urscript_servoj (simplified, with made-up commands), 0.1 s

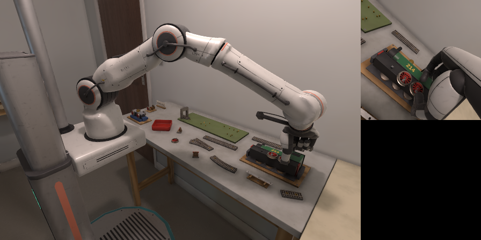R joints 65 55 64 26 66 -114, 484 -591 927, 1 -1 -100, 99 13 1, 18, tips 23 38 155, 25 91 157, 9 64 89, -15 62 80, -31 59 72. Torso joints 595. Camera -232 -722 1376, 65 63 -42, 69 -72 -2
servoj([1.1348, 0.9615, 1.1204, 0.4526, 1.1511, -1.9931])
rq_move(221)
set_thumb([0.023, 0.038, 0.155])
set_index([0.025, 0.091, 0.157])
set_middle([0.009, 0.064, 0.089])
set_ring([-0.015, 0.062, 0.080])
set_little([-0.031, 0.059, 0.072])
set_torso([0.595])

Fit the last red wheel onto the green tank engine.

servoj([1.1252, 0.8878, 1.1894, 0.4226, 1.1597, -1.9183])
rq_move(210)
set_thumb([0.023, 0.034, 0.155])
set_index([0.024, 0.097, 0.157])
set_middle([0.009, 0.063, 0.096])
set_ring([-0.014, 0.059, 0.084])
set_little([-0.030, 0.057, 0.077])
